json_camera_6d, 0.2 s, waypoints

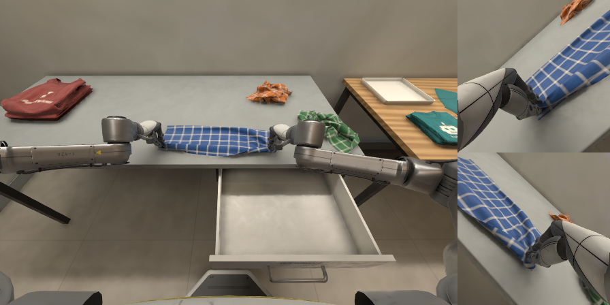R 186 -25 732, -4 56 83, -27 -80 53, 0, tips 18 46 135, 26 54 136, 6 53 137, -12 52 131. L -298 -44 747, 2 55 84, -17 83 -54, 0, tips 16 -38 136, 26 -52 135, 7 -54 137, -11 -51 132. Base. Head 0 49. Camera 1364, 0 -66 -75
{"right": {"position": [0.186, -0.025, 0.732], "rotation": [-0.961, 0.208, -0.183, -0.275, -0.804, 0.527], "gripper": 0.000, "thumb": [0.018, 0.046, 0.135], "index": [0.026, 0.054, 0.136], "middle": [0.006, 0.053, 0.137], "ring": [-0.012, 0.052, 0.131]}, "left": {"position": [-0.298, -0.044, 0.747], "rotation": [0.986, 0.127, -0.112, -0.168, 0.826, -0.538], "gripper": 0.000, "thumb": [0.016, -0.038, 0.136], "index": [0.026, -0.052, 0.135], "middle": [0.007, -0.054, 0.137], "ring": [-0.011, -0.051, 0.132]}, "base": [0.000, 0.000, 0.000], "head": [-0.001, 0.849]}

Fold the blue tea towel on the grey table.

{"right": {"position": [0.187, -0.026, 0.737], "rotation": [-0.961, 0.210, -0.181, -0.276, -0.780, 0.562], "gripper": 0.000, "thumb": [0.020, 0.062, 0.130], "index": [0.023, 0.045, 0.132], "middle": [0.006, 0.048, 0.133], "ring": [-0.012, 0.052, 0.131]}, "left": {"position": [-0.297, -0.043, 0.752], "rotation": [0.986, 0.127, -0.111, -0.168, 0.797, -0.580], "gripper": 0.000, "thumb": [0.018, -0.056, 0.130], "index": [0.023, -0.044, 0.132], "middle": [0.006, -0.048, 0.133], "ring": [-0.011, -0.051, 0.132]}, "base": [0.000, 0.000, 0.000], "head": [0.000, 0.849]}
